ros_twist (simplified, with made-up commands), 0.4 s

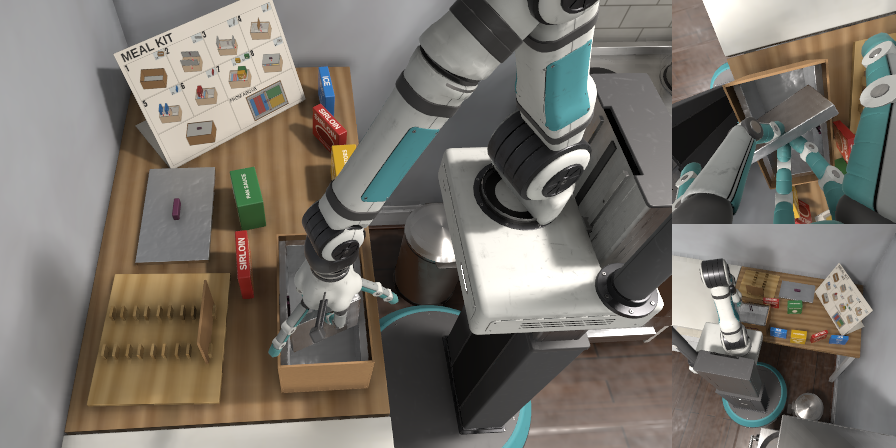R 384 127 224, 3 1 -100, 39 -92 0, 12, tips 0 -13 147, 109 -35 131, 7 12 147, -8 12 146, -112 -36 130. Base. Camera 421 544 1112, -6 -56 -83, -100 6 3

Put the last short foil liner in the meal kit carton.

twist: {linear: {x: -0.001, y: 0.025, z: -0.100}, angular: {x: 0.25, y: 0.07, z: -0.89}}
gripper: {position: 0.000}
thumb: {thumb_x: 0.000, thumb_y: 0.000, thumb_z: 0.000}
index: {index_x: 0.000, index_y: 0.000, index_z: 0.000}
middle: {middle_x: 0.000, middle_y: 0.000, middle_z: 0.000}
ring: {ring_x: 0.000, ring_y: 0.000, ring_z: 0.000}
little: {little_x: 0.000, little_y: 0.000, little_z: 0.000}
cmd_vel: {linear: {x: 0.000, y: 0.000}, angular: {z: 0.000}}
